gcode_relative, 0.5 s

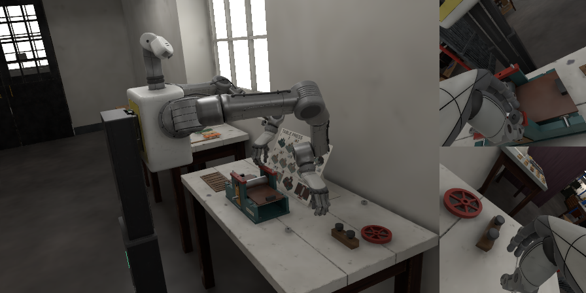R 555 -278 103, -10 -2 -100, -11 -99 3, 40, tips 14 23 134, 25 79 135, 6 79 136, -11 79 132. L 531 122 188, 0 0 -100, 96 27 0, 29, tips 15 -28 134, 25 -72 135, 7 -74 135, -11 -74 131. Base. Camera -210 -1280 794, 34 89 -31, 92 -39 -11

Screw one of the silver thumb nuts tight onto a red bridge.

T1 G91 G1 X0.3 Y-0.5 Z-0.3 A0.0 B0.0 C0.0 S40.2
T2 G91 G1 X-0.1 Y-0.5 Z0.3 A0.1 B0.0 C-1.0 S19.9
T2 M100 (thumb) 0.9 -4.5 -0.1
T2 M100 (index) 0.0 4.9 0.5
T2 M100 (middle) -0.3 4.8 0.2
T2 M100 (ring) 0.6 5.6 0.1
